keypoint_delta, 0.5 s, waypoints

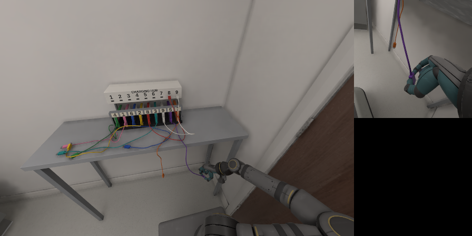R 152 678 349, -29 93 -21, -61 -1 79, 5, tips 15 26 91, 15 50 92, 6 37 53. Base. Camera 1338, 0 59 81, 100 0 0

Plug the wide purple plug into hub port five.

R500374500498500505504500497t502515493i503487492m500500500 B500500500
